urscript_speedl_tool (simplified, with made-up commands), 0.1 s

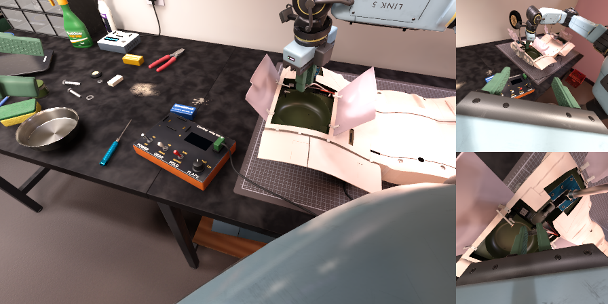R 189 325 489, 18 97 15, 74 -24 63, 20. L -243 146 258, 87 32 38, 40 2 -92, 86. Camera 1323, 0 77 64, 100 0 0

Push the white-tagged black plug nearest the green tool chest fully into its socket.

right: speedl(in_tool([0.002, 0.002, 0.003, 0.13, 0.69, -0.15]), a=5)
right: rq_move(223)
left: speedl(in_tool([-0.095, -0.012, 0.223, 0.02, -0.03, 0.13]), a=5)
left: rq_move(70)
